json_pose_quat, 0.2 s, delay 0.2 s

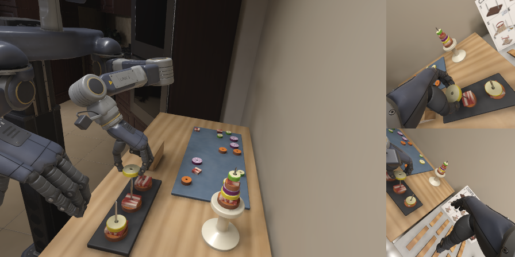R 443 -433 273, -1 1 -100, 88 48 0, 96, tips 15 -12 123, 21 106 124, 4 106 125, -13 107 122, -28 104 102. L 428 -156 151, 0 0 -100, -95 -32 0, 41, tips 15 -17 124, 24 -73 125, 6 -73 125, -10 -42 58, -22 -41 52. Base. Camera 717 -625 542, -24 88 -42, 94 32 12
{"right": {"position": [0.443, -0.433, 0.273], "rotation": [0.004, -0.510, -0.860, -0.001], "gripper": 0.096, "thumb": [0.015, -0.012, 0.123], "index": [0.021, 0.106, 0.124], "middle": [0.004, 0.106, 0.125], "ring": [-0.013, 0.107, 0.122], "little": [-0.028, 0.104, 0.102]}, "left": {"position": [0.428, -0.156, 0.151], "rotation": [0.001, 0.814, -0.582, 0.001], "gripper": 0.041, "thumb": [0.015, -0.017, 0.124], "index": [0.024, -0.073, 0.125], "middle": [0.006, -0.073, 0.125], "ring": [-0.010, -0.042, 0.058], "little": [-0.022, -0.041, 0.052]}, "base": [0.000, 0.000, 0.000]}

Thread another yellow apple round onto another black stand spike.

{"left": {"position": [0.430, -0.156, 0.142], "rotation": [0.001, 0.813, -0.582, 0.001], "gripper": 0.026, "thumb": [0.016, -0.025, 0.123], "index": [0.024, -0.069, 0.125], "middle": [0.006, -0.069, 0.124], "little": [-0.021, -0.040, 0.052]}}
